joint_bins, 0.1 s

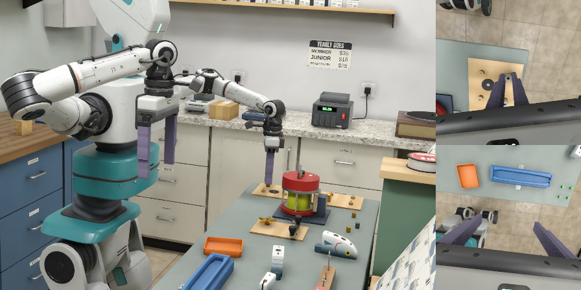R joints -23 109 54 118 120 -106 45, 320 -340 271, 0 0 -100, 0 -100 0, 128. L joints 114 82 -125 102 -89 79 36, 394 468 31, 0 0 -100, -29 96 0, 16. Torso joints 371. Base. Camera 877 -1585 654, -31 92 -23, 94 33 5

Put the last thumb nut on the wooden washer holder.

128 128 128 128 128 128 128 255 128 128 128 128 128 128 128 62 128 128 128 128
